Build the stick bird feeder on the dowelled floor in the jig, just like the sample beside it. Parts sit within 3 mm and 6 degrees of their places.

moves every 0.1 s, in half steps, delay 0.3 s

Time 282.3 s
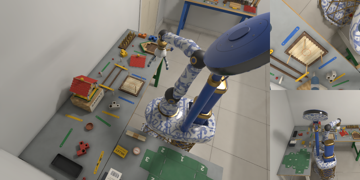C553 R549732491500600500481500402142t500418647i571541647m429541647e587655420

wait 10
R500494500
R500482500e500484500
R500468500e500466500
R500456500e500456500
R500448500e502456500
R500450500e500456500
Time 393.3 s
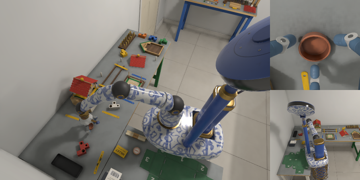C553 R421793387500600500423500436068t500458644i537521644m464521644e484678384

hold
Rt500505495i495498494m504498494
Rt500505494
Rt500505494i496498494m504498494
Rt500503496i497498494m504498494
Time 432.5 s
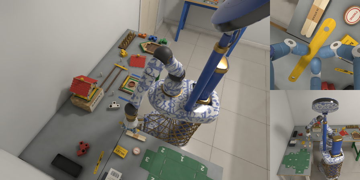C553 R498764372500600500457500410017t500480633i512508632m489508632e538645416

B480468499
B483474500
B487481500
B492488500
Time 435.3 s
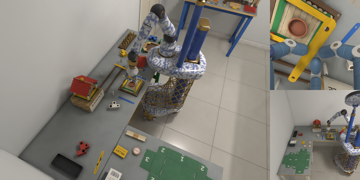C553 R498764475500600500457500410017t500480633i512508632m489508632e537645518

R500516498
hold
hold
hold
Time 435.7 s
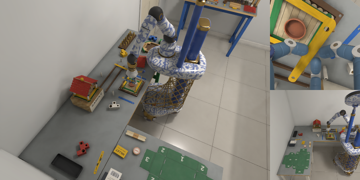C553 R497771474500600500457500410017t500480633i512508632m489508632e534648515

R492502490
R486506480
R486510478
R490510484
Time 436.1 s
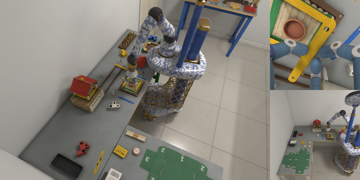C553 R497771474500600500457500410017t500480633i512508632m489508632e534648515

R494510492
R498510498
R500512500
R500514500
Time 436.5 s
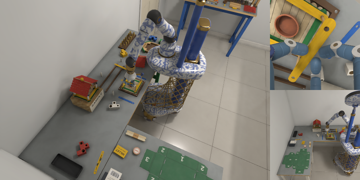C553 R494773470500600500457500410017t500480633i512508632m489508632e532651513

R500522500
R500532500
R500542500
R500546500
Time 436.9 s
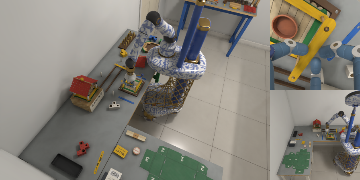C553 R494777470500600500457500410016t500480633i512507631m489508632e530653511

R500546500
R502542500
R502534500
R500524500
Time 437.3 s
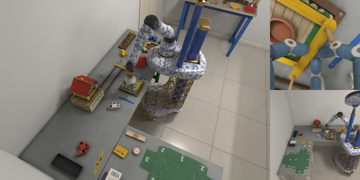C553 R494785470500600500457500410016t500480633i512507631m489508632e527657508

R500512502
Rt500505498i498498499m502498499
R500500500
hold
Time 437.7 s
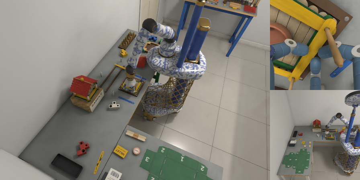C553 R494792470500600500458500409015t500480633i511508631m489508631e525662505

Rt500504498
hold
Rt500501499i502500500m498499500
R500500500t500497499i507503501m493503501
R500498500t500494500i511505501m489505501
R500492500t500494500m489505501
R500468500m493503500
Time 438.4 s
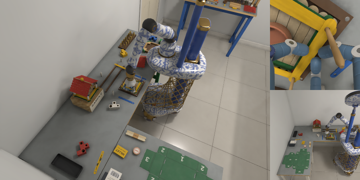C553 R494792470500600500458500409015t500481633i511508632m489508632e525662505

R500442502m497501500
R500416506
R496404516
R489426550
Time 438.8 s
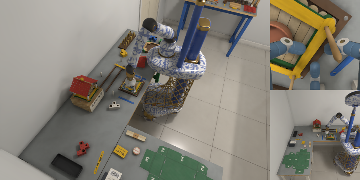C553 R494787470500600500457500409035t500474633i522513633m478513632e527658508

R479460586500502500500
R474482606500504500500
R474490610502504498500
R474494610502504498500
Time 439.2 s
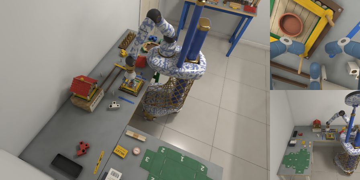C553 R493771477499600499457499410036t500474633i522513633m477513632e532647519

R474494608502504500500
R476494608500504500500
R476494610500504500500
R476498612502504500500
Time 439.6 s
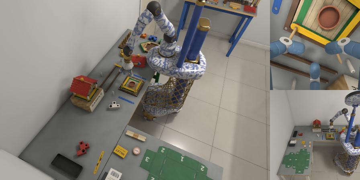C553 R487769501500600499455499411036t500474633i522513633m477513632e531643532

R476504606502504500500
R479534588502504500500
R483564566502504500500
R490572534
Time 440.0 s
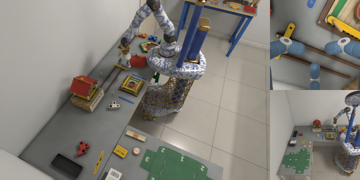C553 R482768524500600499452499412036t500474633i522513633m477513632e530642543

R498560512500502500500
R502534502
hold
R500500498
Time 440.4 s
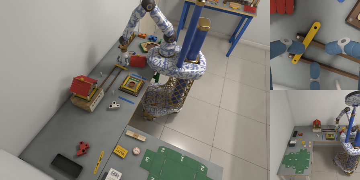C553 R480779536500600500450500413036t500474633i522513633m477513632e522647546

hold
hold
hold
R486516508500502500500
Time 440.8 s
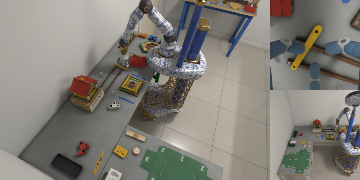C553 R480783536500600500450500413036t500474633i522513633m477513632e519650546

R470534514
R464548519
R468550516
R482544510500502502500
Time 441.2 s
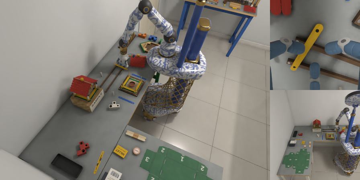C553 R477787537501600500449500414036t500474633i522513633m477513632e516653546

R494534504
R500518500
hold
hold
